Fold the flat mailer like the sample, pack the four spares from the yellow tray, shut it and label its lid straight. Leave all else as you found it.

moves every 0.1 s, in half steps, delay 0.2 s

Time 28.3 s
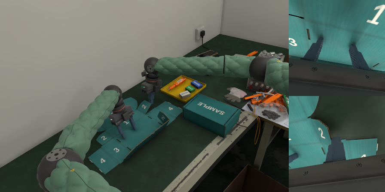C536 R489692496486598486569520569000e615629461 L462699448524594476570500571061e436620339

R465496464505500496500
R465502464508500493500e461490496
R470510467509500492500
R471516470510500490500
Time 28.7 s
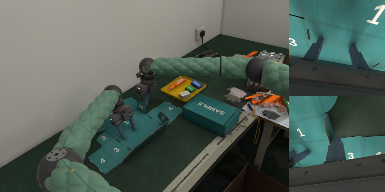C536 R481689489485598485569521569000e610630460 L462699448524594476570500571061e436620339

R475524472510500490500
R481530480508500491500
R485534482508500491500
R490532490510502490500
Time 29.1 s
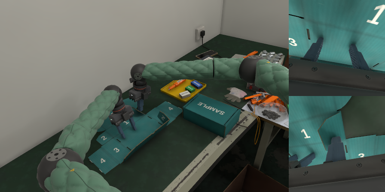C536 R475693483492599492570511570000e602629459 L462699448524594476570500571061e436620339

R495526493510500490500
R499514497
R503506495 L503506495502500501460
R521482480502500501500 L502462492503500502460
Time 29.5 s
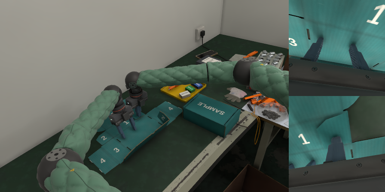C536 R473699480500600499571501571000e596629458 L462699448524594476570500571061e436620339

R539460460503500502540e545482514 L501418482508502507460
R531464458508500509540 L501412457519502520464
R507490460516500516540 L501444429527500529500
R493508459520500521540 L499464412536500534500e426440399
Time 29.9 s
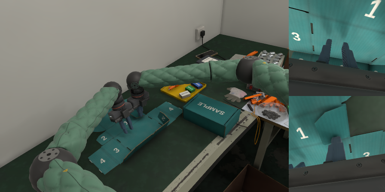C536 R477695476499600501571500571000e602627460 L462691447522595479571500571021e432615336

R485510462524500523540 L500468403541500537500e432438393
R485514466520500521540 L504466396544500541500
R491522479511500513500 L504466392543500543500
R498528495 L514478393538500538500
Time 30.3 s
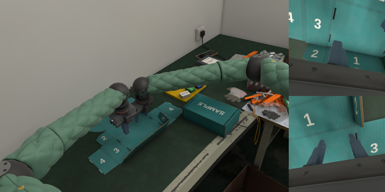C536 R476695468485597516571499571065e610628461 L463680429496600504571500570000e417600313

R501530498 L540510401525500525500e478498446
R501524498 L550544420513500514500e489522478
R501516498 L529570461e502542505
Re492508498 L500588496e504552514
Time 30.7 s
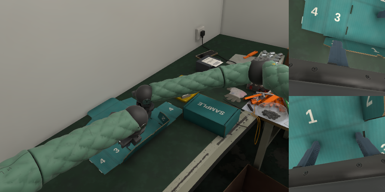C536 R476699466479596521571500570084e612632460 L467677407470590531571500570000e408594295

L479586520e506552515
L476566526e507540516
L488534514e504522509
L496508502e501504503
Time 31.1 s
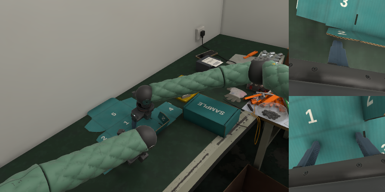C536 R476699466479596521571500570084e612631460 L468693404468589532571500571000e409603296

hold
R499516497
hold
hold
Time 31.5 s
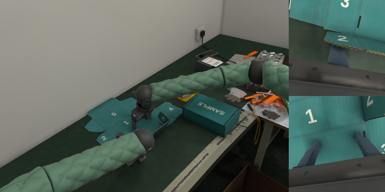C536 R476699466479595521571500570084e612632460 L467698406468589532571500570000e409606297

hold
L499500497
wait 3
L483500506
L467498514
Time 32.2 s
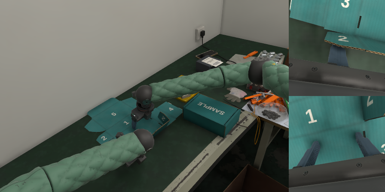C536 R476699466479596521571500570084e612632460 L467697405468589532571500570000e409606297

L467492522
L473484531499500497500
L481482538492500491500e507484520
L489480544486500485500
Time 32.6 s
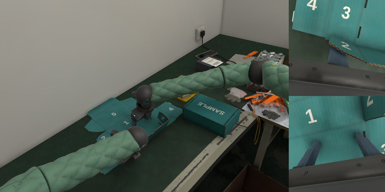C536 R476699466479596521571500570084e612632460 L460696410469590532571500570000e409605296

L503484548482500483500
L515488547480500482500
L525494542481500480500
L533500535481500480500e527512554
